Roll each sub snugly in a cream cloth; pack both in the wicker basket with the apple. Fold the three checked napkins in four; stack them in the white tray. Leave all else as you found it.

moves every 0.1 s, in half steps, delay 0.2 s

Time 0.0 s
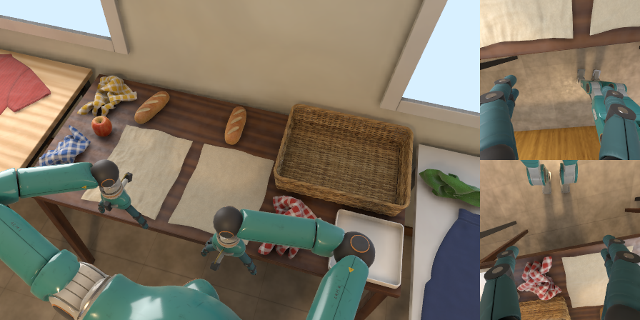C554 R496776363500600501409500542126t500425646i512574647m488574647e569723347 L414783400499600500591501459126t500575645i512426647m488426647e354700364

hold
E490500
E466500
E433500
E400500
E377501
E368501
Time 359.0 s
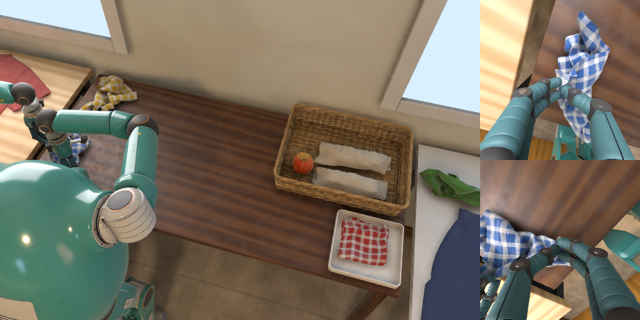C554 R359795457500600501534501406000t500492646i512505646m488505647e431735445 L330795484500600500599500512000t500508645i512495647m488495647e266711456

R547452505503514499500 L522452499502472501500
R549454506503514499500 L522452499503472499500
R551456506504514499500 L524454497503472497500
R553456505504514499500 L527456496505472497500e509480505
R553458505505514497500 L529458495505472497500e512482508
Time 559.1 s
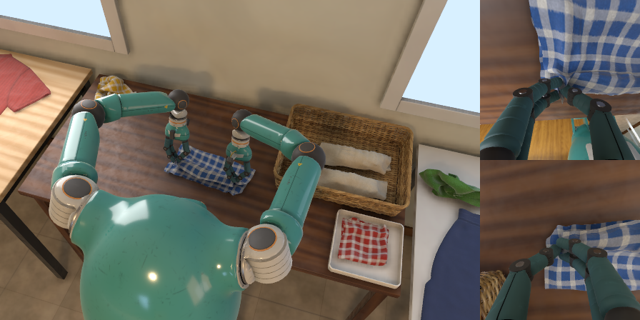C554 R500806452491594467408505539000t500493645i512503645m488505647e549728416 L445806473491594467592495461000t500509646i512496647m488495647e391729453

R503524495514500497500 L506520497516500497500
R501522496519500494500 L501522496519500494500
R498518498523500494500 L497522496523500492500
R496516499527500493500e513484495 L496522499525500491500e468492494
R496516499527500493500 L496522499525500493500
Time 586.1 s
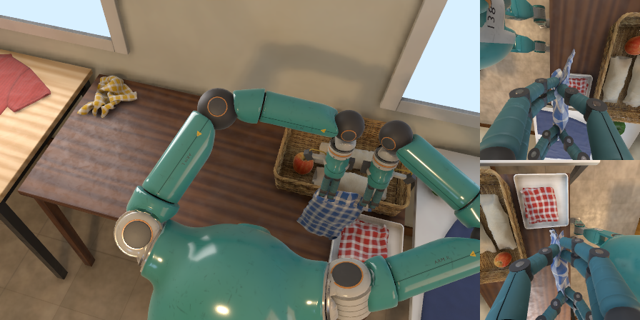C554 R590736390497599488473488405000t500491646i512507647m488507648e637699343 L563736397497599488527512596000t500504646i512491647m488490648e489673411

B495467500
B496470500
B496473500
B496476500
B497478500
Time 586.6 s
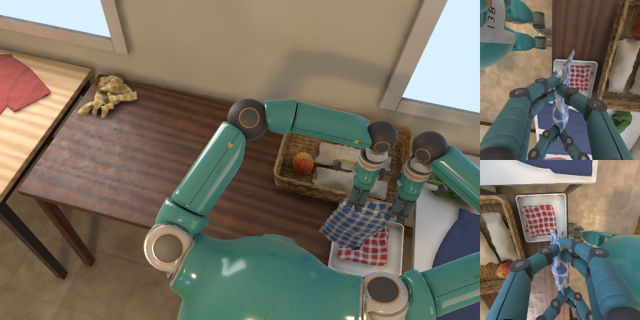C554 R605736383497599488473488404000t500491646i512507647m488507648e654699335 L579736390497599488527512596000t500504646i512491647m488490648e506673403

B498482499
B498486499
B498491500
B499495500
hold
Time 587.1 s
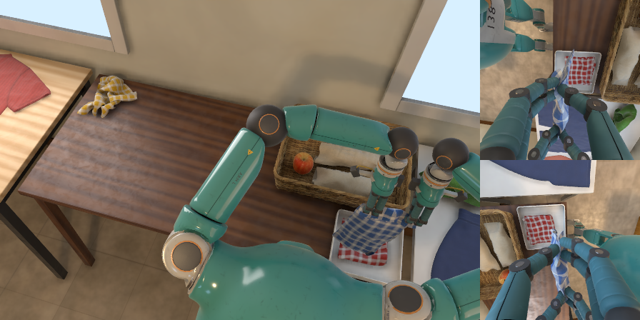C554 R616736378497599488473488405000t500491646i512507647m488507648e664699331 L589736386497599488527512596000t500504646i512491647m488490648e516673399

hold
hold
hold
hold
E489499
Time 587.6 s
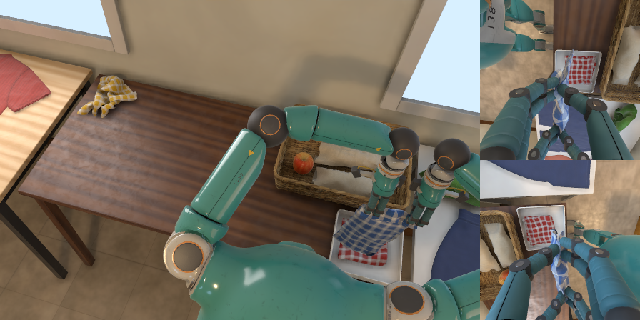C554 R616736378497599488473488405000t500491646i512507647m488507648e665699330 L590736385497599488527512595000t500504646i512491647m488490648e517673398

E464498
E430496
E397494
E375493
E368492
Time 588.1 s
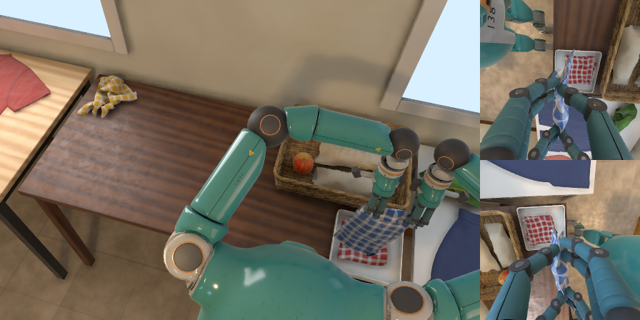C554 R616736378497599488473488405000t500491646i512507647m488507648e665699330 L590736385497599488527512595000t500504646i512491647m488490648e518673398

E376493
E400494
E435496
hold
hold
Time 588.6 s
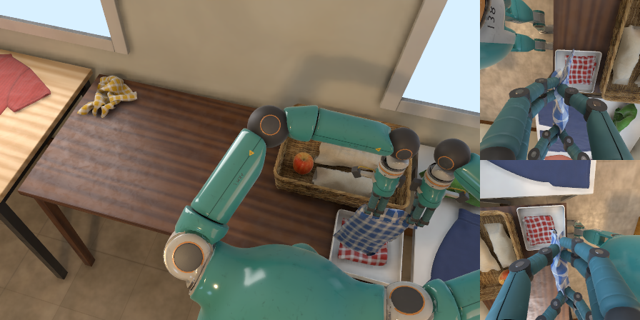C554 R616736378497599488473488405000t500491646i512507647m488507648e665699330 L590736385497599488527512596000t500504646i512491647m488490648e518673398

hold
hold
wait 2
R499502497499498497500 L498504495499498497500
R498504495497496496500 L499508490497496496500
R499506490498492495500 L497512485498494495500
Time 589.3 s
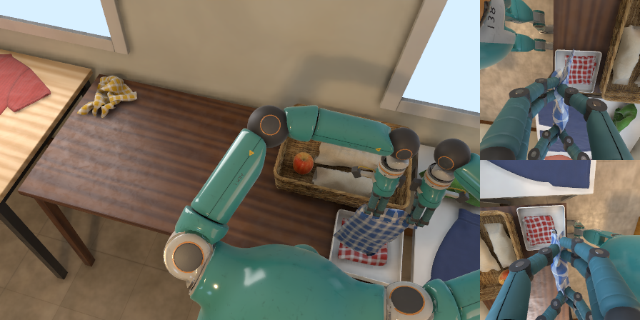C554 R616736378497599488473488405000t500491646i512507647m488507648e665699330 L590736385497599488527512595000t500504646i512491647m488490648e518673398

R499508488498490492500 L497516480498490492500
R500508487498490492500 L495518479496490491500
R498508487498490492500e495490504 L495520479496490491500
R499508490498492492500e496488503 L495516484497492494500
R499504493498494495500e496490503 L498510487498494495500
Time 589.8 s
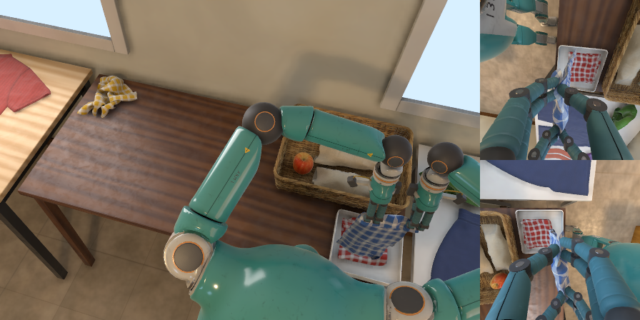C554 R616738375504599486479488403000t500491646i512507647m488507648e665699331 L589740381504599486522513597000t500504646i512491647m488490648e514673400

hold
hold
R500500500
L498500499
hold
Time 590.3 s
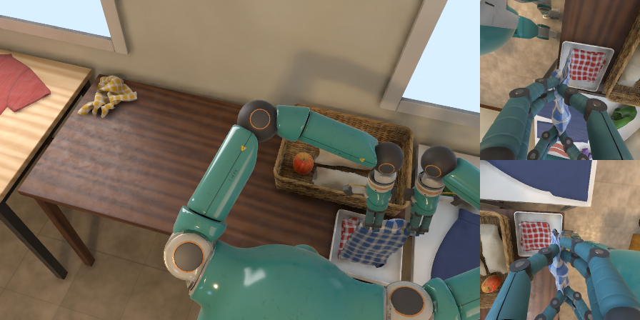C554 R616739374508599485483487402000t500491646i512507647m488507648e664697332 L589742378509598485518513598000t500504646i512491647m488490648e512673401

hold
hold
hold
hold
hold
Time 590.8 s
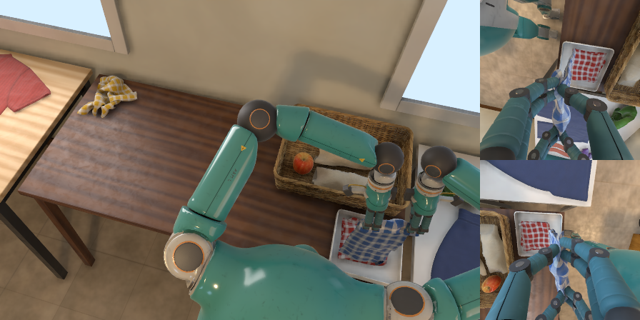C554 R616739374508599486483487402000t500491646i512507647m488507648e664697332 L589742378509598485518513598000t500504646i512491647m488490648e512673401

hold
hold
R502504496 L504504497
R507510492498502499500 L507510495
R510516490 L509518491500502500500
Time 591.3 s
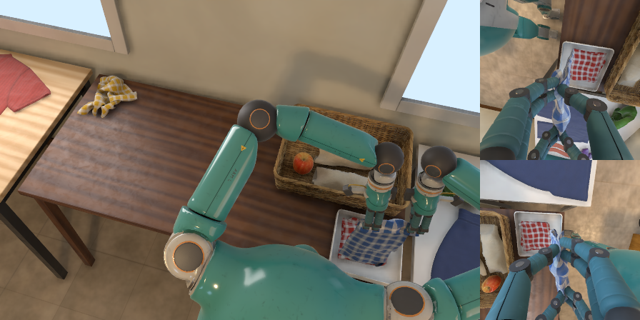C554 R616739374508599485482487402000t500491646i512507647m488507648e664697332 L589742378509598485518513598000t500504646i512491647m488490648e512673401

R510520490500502500500 L509522491
R507524492 L506524494500502500500
R502524496 L502522496
R500522500 L500522500
R502522501 L501522503
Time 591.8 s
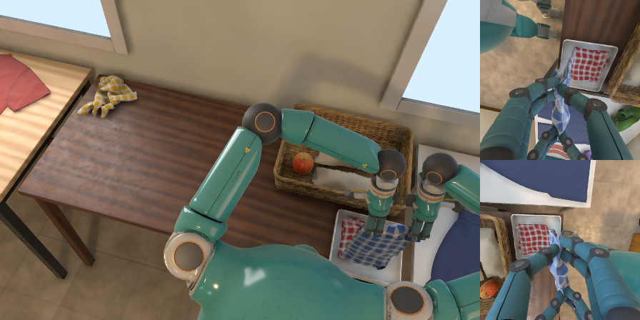C554 R618744371508599485481487403000t500491646i512507647m488507648e665698328 L591747376508598485519513597000t500504646i512491647m488490648e515675401

R502520508503502499500 L502520508503502499500
R503516515507502499500 L505516516507502499500
R508514527509502500500 L506514531507502499500
R511514538509502500500 L511512542507502499500
R511514547508502498500 L512514550509502500500
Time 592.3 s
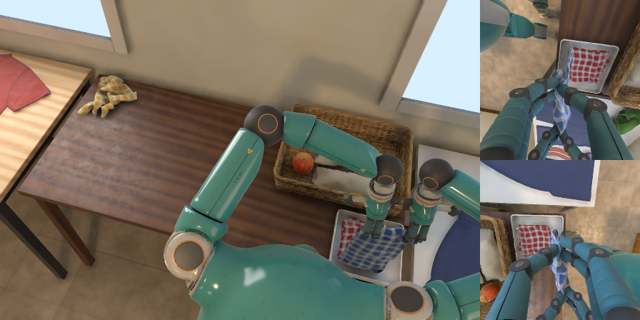C554 R618749373508599487480489403000t500491646i512507647m488507648e666700328 L591752378508599487520511597000t500504646i512491647m488490648e516677402

R513516548508502498500 L514516551510502499500
R511518542510502499500 L513518548511502497500
R510522540513502498500 L511520542513504498500
R510526537514504499500e497504505 L510526540513504498500
R510532537514504499500 L509530541513502498500
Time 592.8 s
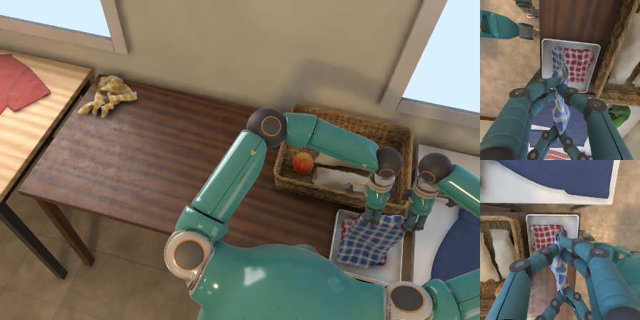C554 R621753385509599494478497402000t500491646i512507647m488507648e665703332 L595756391509599495522503598000t500504646i512491647m488490648e517680402

R509534539513502498500 L509532541513502498500
R508538536513502498500 L510536540513502498500
R507530529512502499500 L509530534510502499500
R505522521507502499500 L506522523507502499500
R501512510 L502512513
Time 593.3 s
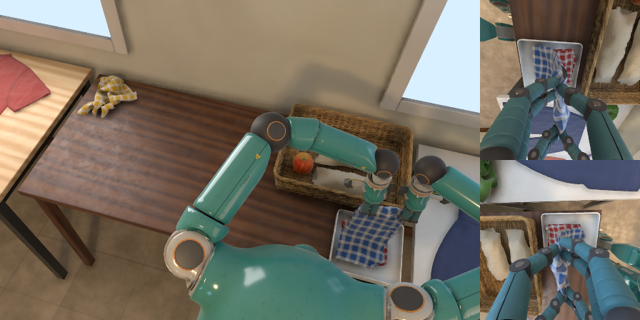C554 R624762395511599506475508403000t500491646i512507647m488507648e665707334 L597764402511599506524492597000t500504646i512491647m488490648e520684403

R501504503503500499500 L500504504503500499500
R500500500
hold
hold
hold
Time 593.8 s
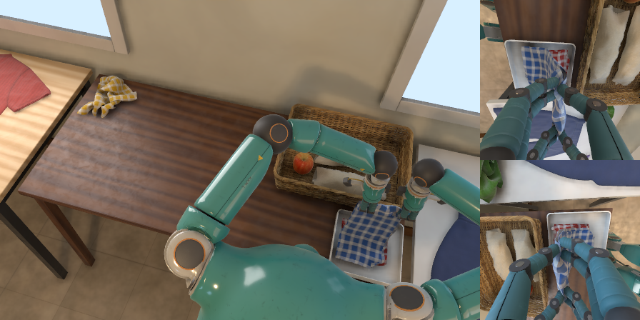C554 R625765398512599510475512404000t500491646i512507647m488507648e665708334 L598767406512599510525488596000t500504646i512491647m488490648e521686403

hold
R503506511 L503506511503500499500
R507514524503500499500 L507514524
R511524538505500498500 L511524538505502498500
R513528543508500498500 L512528545508502498500
R510532540511500497500 L512534541510500499500
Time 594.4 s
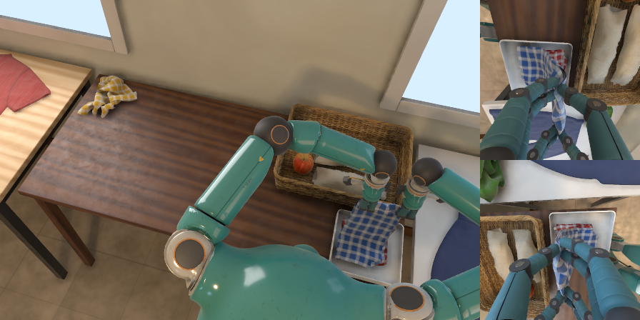C554 R626767401512599511475514404000t500491646i512507647m488507648e665710336 L599769409512599511525486596000t500504646i512491647m488490648e521687403

R508536532511500497500 L510536533510500499500
R505538521510500499500 L506536522511500497500
R503540511510502499500 L504538514508500498500
R501542503 L500542504504502500500
R497546496501502503500 L499544497
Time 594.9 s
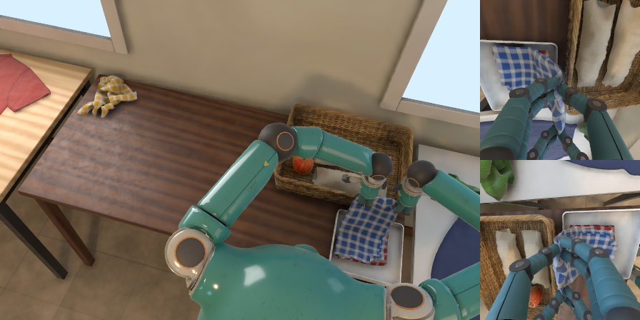C554 R628775410514597518475521406000t500491646i512507647m488507648e664715339 L601778418514597519525478594000t500504646i512491647m488490648e524694403

R497548489498502504500 L496546491499502502500
R495548484495502504500 L495544488495502504500
R493544480491504504500 L493542483490504506500
R490540476487504507500 L494536478487504507500
R489534469484504509500 L489532474484504509500
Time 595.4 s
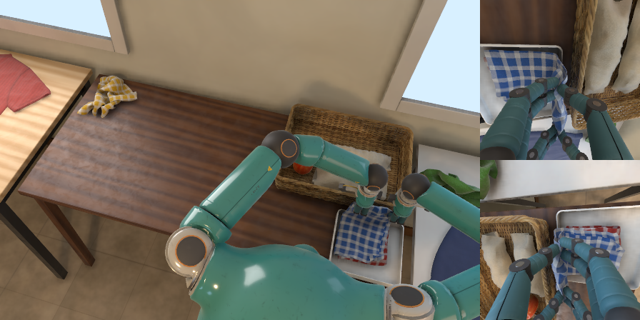C554 R627789408512598518472521406000t500491646i512507647m488507648e664721338 L601791416512598518528480594000t500504646i512491647m488490648e527700403

R488532464481504510500 L488528468481504510500
R486526463479504509500 L487524466479504509500
R487522466479504509500 L489520467479504509500
R489518467479504509500 L488516471479504509500
R488514468477504508500 L488514471479502509500
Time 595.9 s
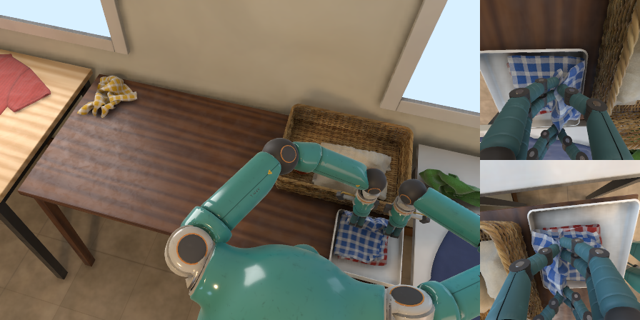C554 R624797399504600501468503405000t500491646i512507647m488507648e664725339 L598798408504600501532498595000t500504646i512491647m488490648e527709404

R488512471477502508500 L487512473477502508500
R489510474477500508500e496502512 L489510474477502508500
R489510474479502509500 L489508474480502507500
R490506476480502507500 L489506474480502507500
R492504477483502507500 L493504480483500507500
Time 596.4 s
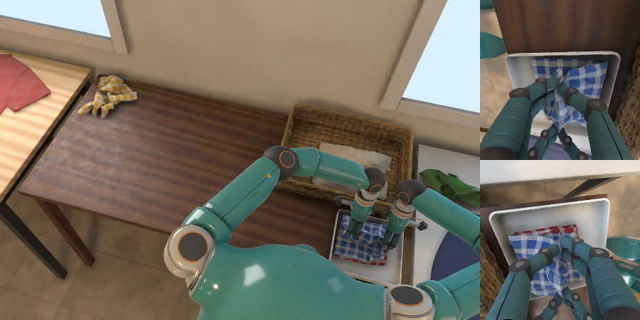C554 R621801391497598483466483407000t500491646i512507647m488507648e663727341 L595802401497598483534517592000t500504646i512491647m488490648e528717404

R494502486486500504500 L495502488488500505500
L497500494494500503500
hold
hold
hold
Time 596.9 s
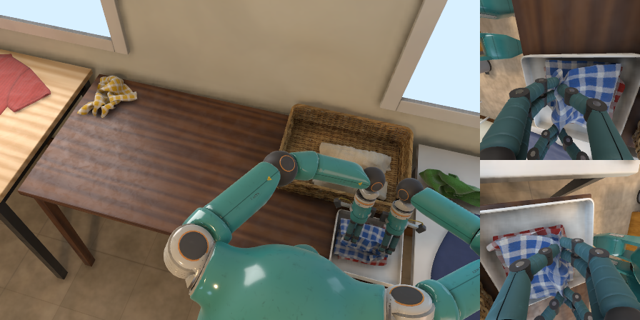C554 R618802386492595470467469411000t500491646i512507647m488507648e662729342 L593802396492595470533531589000t500504646i512491647m488490648e528721403

R499504497503500499500 L498506499503500499500
R497510496505500498500 L497512496505500498500
R497516494508500498500 L496516495508500498500
R495520493511500497500 L494518494511500497500
R494520494514500496500 L496518495514500496500
R496520495515500497500 L495518497516500495500
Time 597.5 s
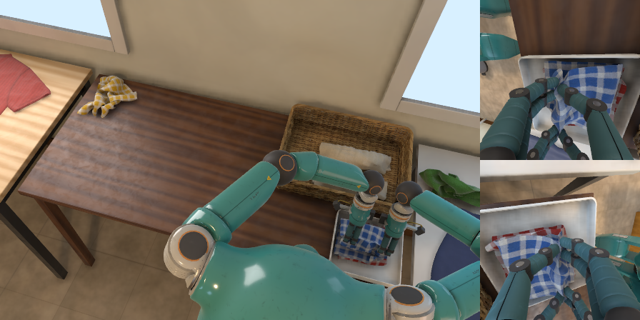C554 R618803386493596472467472410000t500491646i512507647m488507648e662729341 L592804395492596472534529590000t500504646i512491647m488490648e528721404

R496518495518500496500 L496516495518500496500
R496516495520500497500 L497514496518500496500
R497516496520500497500 L498514495519500494500
R499514497518500496500 L497516496519500494500
R499512497514500496500 L499512497514500496500
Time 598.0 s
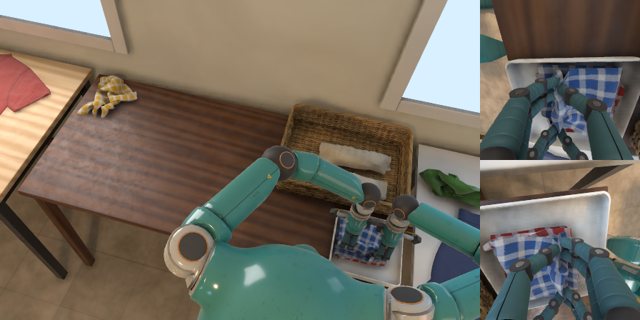C554 R617809385497599488466488407000t500491646i512507647m488507648e664730336 L591809395496599488535512593000t500504646i512491647m488490648e527717404

R501510498511500497500 L500510500509500496500
L499506502505500498500
R500502500 L500502500
hold
hold
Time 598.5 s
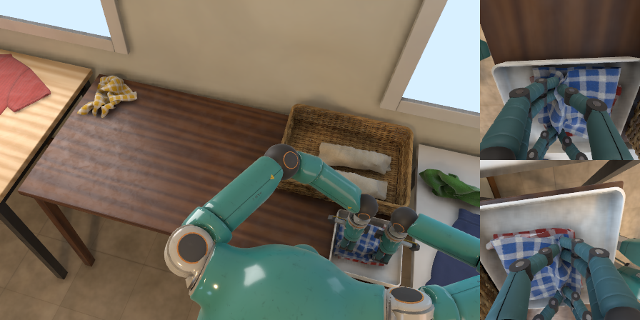C554 R617812385500600500465500406000t500491646i512507647m488507648e665731332 L591812394500600499535501594000t500504646i512491647m488490648e529714403

hold
hold
R500502500 L500502500
R500504500 L500504500
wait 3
R500502500 L500504500
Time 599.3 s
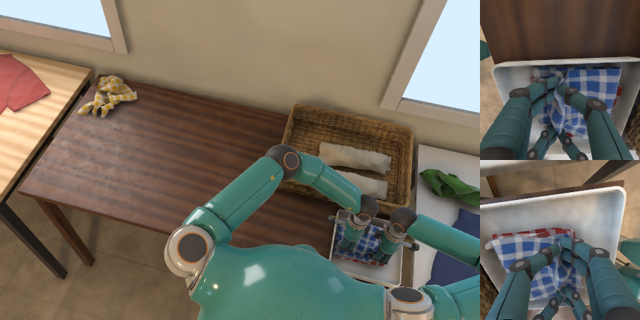C554 R617812385500600500465500406000t500491646i512507647m488507648e665731333 L591812394500600500535500594000t500504646i512491647m488490648e529714403

R500504500
hold
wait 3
R500504500 L500502500
hold
L500504500
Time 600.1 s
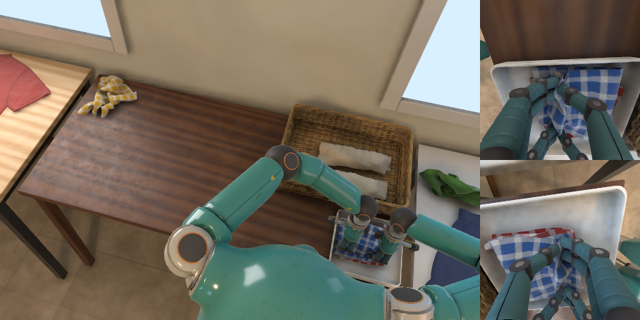C554 R617813385500600500465500406000t500492646i512507647m488507648e665731333 L591813394500600500535500594000t500504646i512491647m488490648e529714403

hold
hold
R502504501
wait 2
L501502503
hold
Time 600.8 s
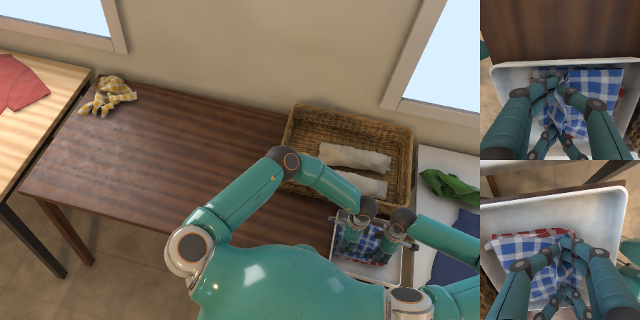C554 R617813385500600500466500406000t500492646i512507647m488507648e665731333 L591813394500600500535500594000t500504646i512491647m488490648e529715403

L500502500
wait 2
L500504500
hold
R501504498
hold
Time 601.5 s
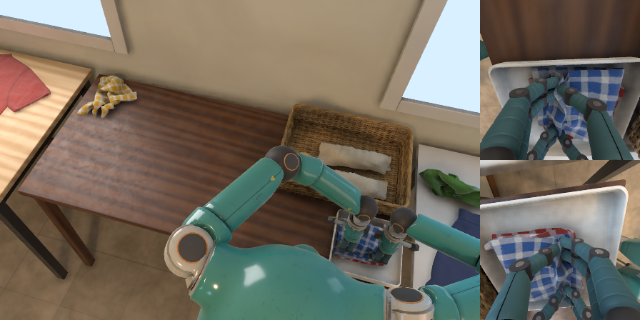C554 R617813385500600500466500406000t500492646i512507647m488507648e665731333 L591814394500600500535500594000t500504646i512491647m488490648e529715403

hold
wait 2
R500502500 L500504500
R500504500 L500506500
hold
hold
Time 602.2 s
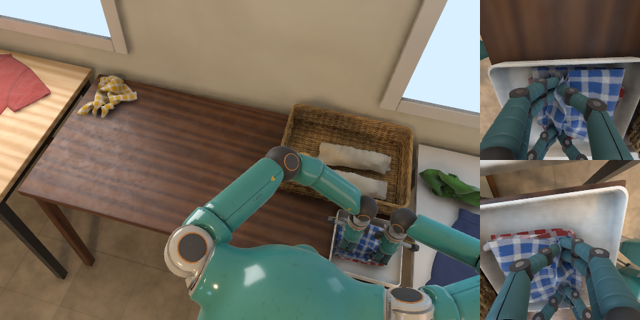C554 R617813385500600500465500406000t500492646i512507647m488507648e665731333 L591814394500600500535500594000t500504646i512491647m488490648e529715403

hold
Rt500506497i500496498m500495497 L498504499t500495497i500504497m500506497
R499500497t500497498i500504499m500503498 L496504498t500506499i500496499m500497498
Rt500487499i500513499m500513499 L497504496t500518500i500487500m500488499
R499500497t500484500i500516500m500516500 L497504496t500521500i500485500m500485499
R497500496t500486501m500515501 L497502496t500518500i500484500m500485500e505492496
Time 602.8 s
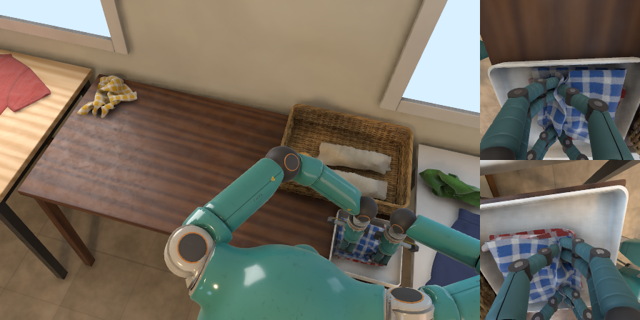C554 R617814384500600500465499406000t500491646i512508647m488508647e665732333 L591814394500600500535500594000t500505645i512490646m488490647e529715403

R498500495m500508500 L497500496t500511500i500490500m500490500e505490496
R498502495i500505500m500504500 L500500496t500506500i500496500m500493501e504496497
R497502496i500502500 L498502495t500501500m500495501
R497500496m500501500 L498500495t500497500i500502500m500500501
Lt500492498i500505499m500505499
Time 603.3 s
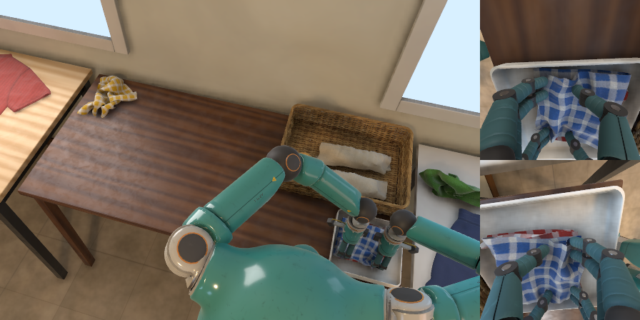C554 R616814383500600500465500406032t500475646i512524646m488523647e665731332 L591815393500600500535500594037t500528645i512474646m488474646e530714402

R499500497 L499500497t500488497i500509498m500510498
R500502496 L498502495t500489497i500509498m500509498
R498500495 Lt500495499i500505499m500505499
L499500497t500500501
R499500497 L499500497i500500501m500500501
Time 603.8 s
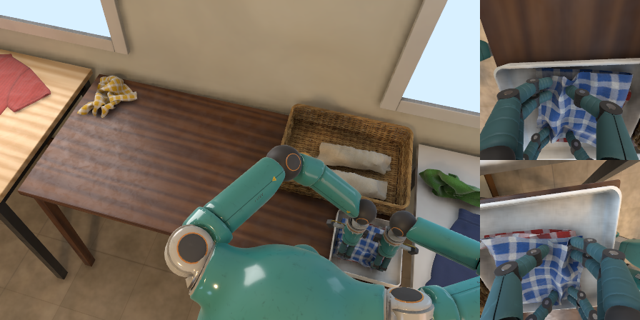C554 R616814382500600500465500406032t500474646i512524646m488524647e666731332 L590815392500600500535500594017t500516642i512482645m488481645e530714402

R499502497 L499500497t500502502i500499501m500499501
L499500497t500502501
Lt500502501i500499501
hold
Lm500499501
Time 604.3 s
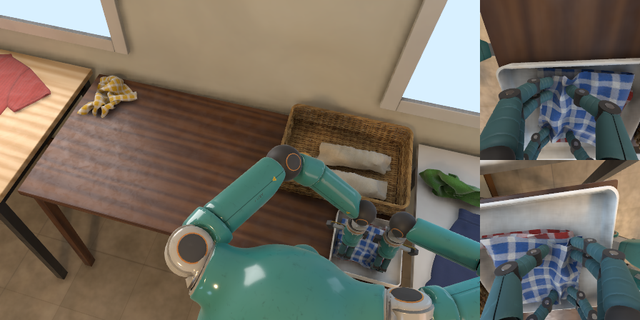C554 R616814382500600500465500406032t500474646i512524646m488524647e666731331 L590814391500600500535500594020t500518644i512482646m488481646e530713402

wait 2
R500494500 L500494500
R500486500 L500488500
R500478500 L500478500
R501470498 L500470500t500506501i500496500m500496500
R500462500 L500462500t500507501i500494500m500495500
R499456502 L498458499m500495500
